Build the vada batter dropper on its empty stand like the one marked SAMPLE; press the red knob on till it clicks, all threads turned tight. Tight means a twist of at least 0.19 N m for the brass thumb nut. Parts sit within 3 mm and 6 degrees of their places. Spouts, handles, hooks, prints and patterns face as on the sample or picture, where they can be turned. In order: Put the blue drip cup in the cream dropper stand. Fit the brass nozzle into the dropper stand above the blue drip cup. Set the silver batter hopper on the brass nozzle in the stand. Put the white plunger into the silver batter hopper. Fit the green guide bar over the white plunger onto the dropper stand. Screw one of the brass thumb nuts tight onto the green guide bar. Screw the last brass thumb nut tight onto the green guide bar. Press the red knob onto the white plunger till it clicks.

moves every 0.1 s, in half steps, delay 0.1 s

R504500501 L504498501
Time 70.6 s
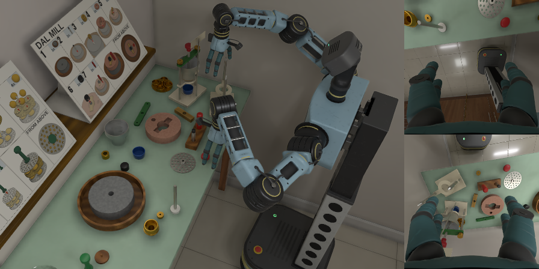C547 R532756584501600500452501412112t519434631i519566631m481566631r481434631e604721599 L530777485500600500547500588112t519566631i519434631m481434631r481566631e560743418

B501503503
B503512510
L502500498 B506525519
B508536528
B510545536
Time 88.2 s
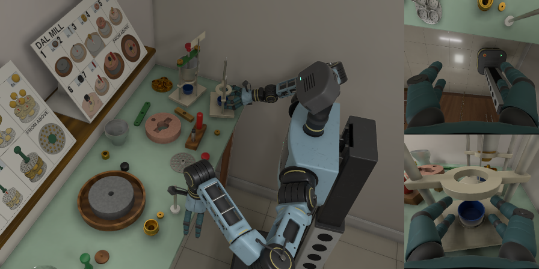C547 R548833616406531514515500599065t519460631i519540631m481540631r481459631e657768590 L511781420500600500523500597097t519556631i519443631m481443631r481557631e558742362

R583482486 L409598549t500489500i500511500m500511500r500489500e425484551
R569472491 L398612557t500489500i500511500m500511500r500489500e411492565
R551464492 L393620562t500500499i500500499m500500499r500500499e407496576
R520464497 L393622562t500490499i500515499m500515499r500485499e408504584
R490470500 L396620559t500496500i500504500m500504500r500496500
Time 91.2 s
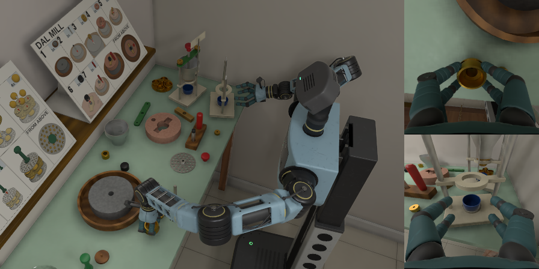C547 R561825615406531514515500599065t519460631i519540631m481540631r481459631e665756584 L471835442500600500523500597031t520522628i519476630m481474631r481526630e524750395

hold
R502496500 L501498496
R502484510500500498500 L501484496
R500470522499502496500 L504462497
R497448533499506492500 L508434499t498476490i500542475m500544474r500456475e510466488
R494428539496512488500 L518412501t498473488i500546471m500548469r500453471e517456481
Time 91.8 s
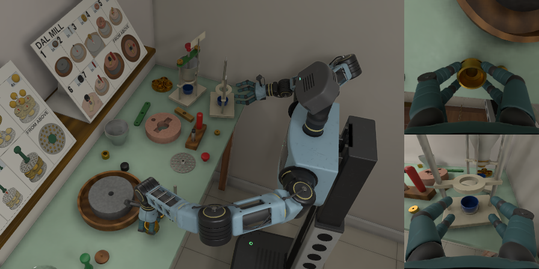C547 R561822617407533515515500599065t519460631i519540631m481540631r481459631e664753584 L472831442500600500523500597031t520523628i519476630m481474631r481526630e525748393

R486404539495522485500 L539392504e525450470
R477386532495532481500 L564382506500498500500e534448460
R466372518494542477500 L591378510e545446450
R462364502492548473500e521522480 L612382514500496500500
R457360485490550473500e497532509 L629392521
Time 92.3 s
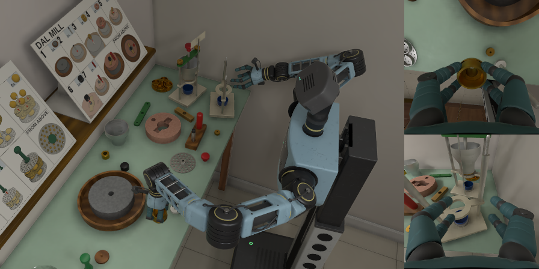C547 R556804624415545529532501595065t519460631i519541631m481540631r481459631e667746581 L481812443499600500522500597031t520523629i519476630m481474631r481526630e530740388

R457362471487552472500e468520542 L638404528500498498500
R454366457486550474500e434514569 L643416531
R454372443484546474500e401506589 L639426532500502498500
R454380427484536474500e376506597 L628434530
R457388408482524475500e355510595 L613442524500504498500
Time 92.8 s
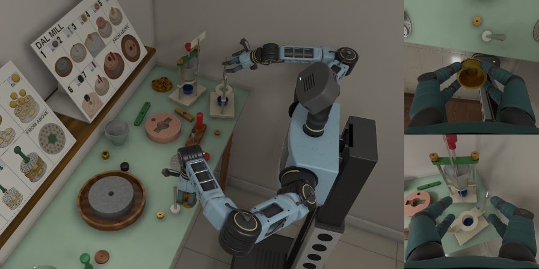C547 R547778617438562547561501579065t519459631i519541631m481540631r481459631e660750588 L507794449498600500522500598031t520523629i519476630m481474631r481526630e539733379

R462402389482506475500 L594452519
R468418376480488475500 L575464514
R476434366482472475500 L550478508
R484450363481458473500 Lt498473489i501546471m501548469r501453470
R489462360483448472500 L512494502
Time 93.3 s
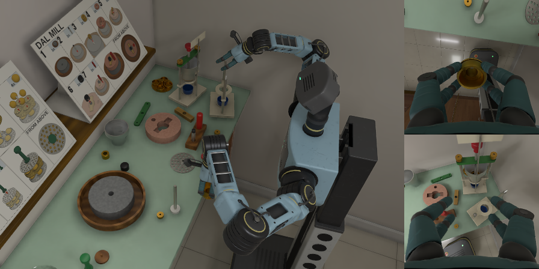C547 R540760593449578536558500582065t519459631i519541631m481540631r481459631e629752604 L523787452499600500523501597031t520523629i519476630m481474631r481526630e543729378

R493470359485442470500
R498474361487440470500 Li501546471m501548469r501453471
R500474362488442465500e369484493 Li501546471m501548469r501453471
R502470364488448461500e365466479 Li501546471m501548469r501453471
R503464368489456455500e369440465 Li501546471m501548469r501453470
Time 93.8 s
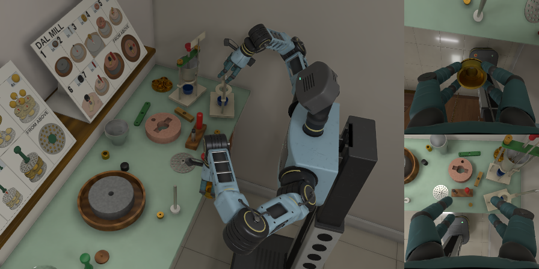C547 R539754566458590511524500597065t519459631i519541631m481540631r481459631e605750605 L524787452499600500523500597031t520523629i519476630m481474631r481526630e542729378

R504456376490468451500e389410453 Li501546471m501548469r501453470
R506448388492480449500e416386443 Li502546471m501548469r502453470
R511446405494494450500e446380440 Li502546471m502548469r502453470
R518448424495502456500e470390442 Li502546471m502548469r502453470
R526458445496508466500e491414455 Li502546471m502548469r502453470
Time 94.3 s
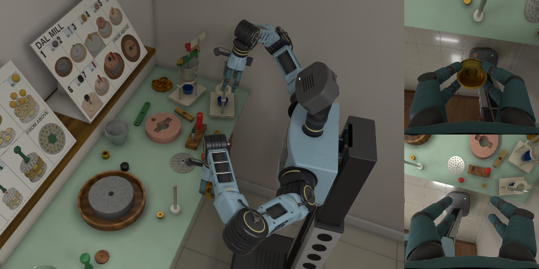C547 R541746546486599502511500599065t519459631i519541631m481540631r481459631e589735597 L523787452499600500523500597031t520523629i519476630m481474631r481526630e542729378

R530468463496508474500e501440469 Li502546471m502548469r502453470
R527480477e505464483 Li502546471m502548469r502453470
Li502546471m502548469r502453470
Lt498474489i502546471m502548469r502453470
Li502546471m502548469r502453470
